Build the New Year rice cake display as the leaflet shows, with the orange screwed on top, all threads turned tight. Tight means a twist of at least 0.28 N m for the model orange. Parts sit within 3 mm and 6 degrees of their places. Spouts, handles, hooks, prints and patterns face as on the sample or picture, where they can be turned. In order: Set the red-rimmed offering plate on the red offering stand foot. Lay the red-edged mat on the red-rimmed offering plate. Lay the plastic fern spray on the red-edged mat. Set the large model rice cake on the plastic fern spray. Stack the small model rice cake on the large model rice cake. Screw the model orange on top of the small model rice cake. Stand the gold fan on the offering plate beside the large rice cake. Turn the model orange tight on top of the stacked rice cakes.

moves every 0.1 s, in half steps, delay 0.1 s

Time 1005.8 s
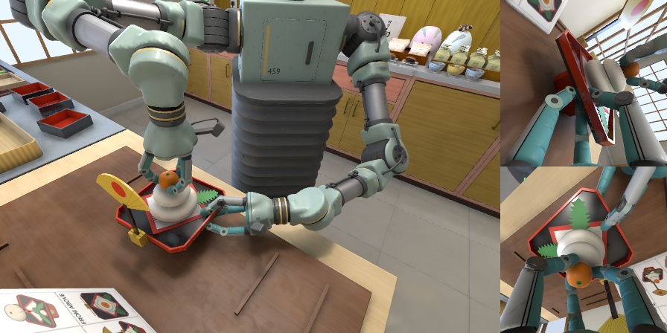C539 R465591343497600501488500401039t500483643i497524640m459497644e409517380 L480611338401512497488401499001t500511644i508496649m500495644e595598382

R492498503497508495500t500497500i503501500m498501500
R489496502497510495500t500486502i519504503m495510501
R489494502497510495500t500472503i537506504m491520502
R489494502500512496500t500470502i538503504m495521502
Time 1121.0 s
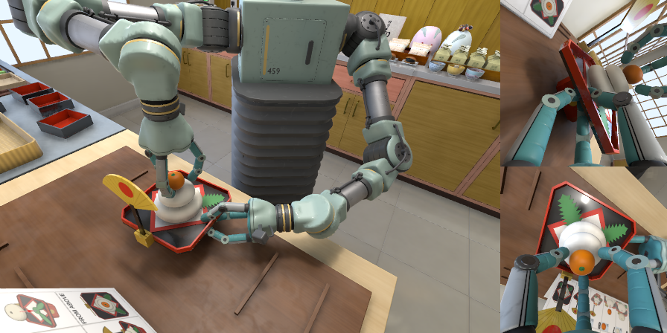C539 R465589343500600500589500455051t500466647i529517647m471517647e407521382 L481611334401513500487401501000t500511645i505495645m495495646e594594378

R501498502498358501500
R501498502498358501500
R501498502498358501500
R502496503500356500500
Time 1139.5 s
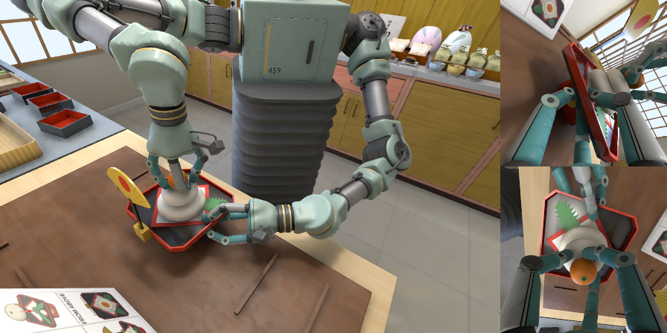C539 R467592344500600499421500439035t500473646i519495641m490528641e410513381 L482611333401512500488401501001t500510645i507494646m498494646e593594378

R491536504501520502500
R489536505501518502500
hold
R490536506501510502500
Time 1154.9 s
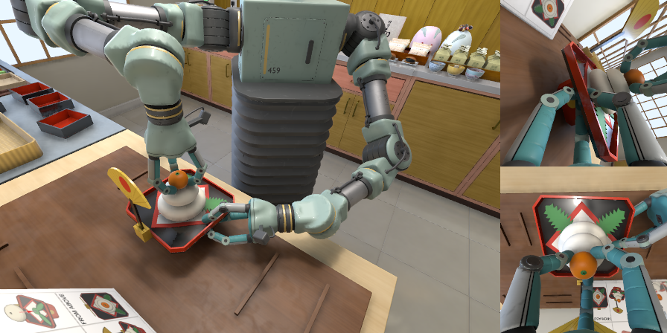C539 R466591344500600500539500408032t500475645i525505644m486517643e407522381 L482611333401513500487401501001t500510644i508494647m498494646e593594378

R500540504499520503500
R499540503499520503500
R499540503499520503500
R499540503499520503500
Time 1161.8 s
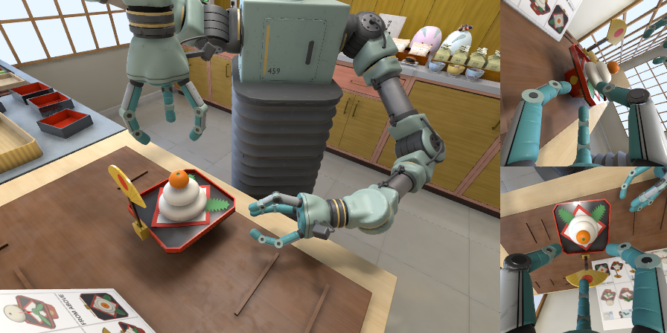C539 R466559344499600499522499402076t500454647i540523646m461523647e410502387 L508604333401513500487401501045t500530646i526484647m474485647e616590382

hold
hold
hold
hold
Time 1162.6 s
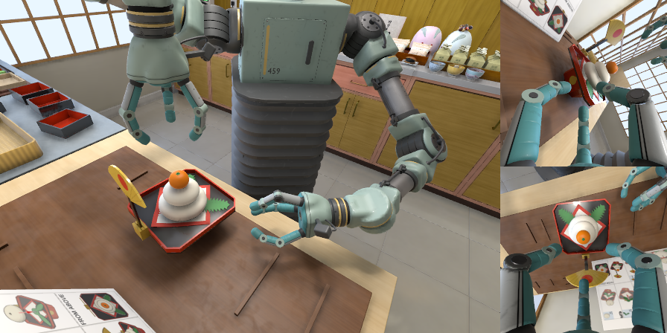C539 R466559344499600499522499402076t500454647i540523646m461523647e410502387 L508604333401513500487401501045t500530646i526484647m474485647e617590382

done
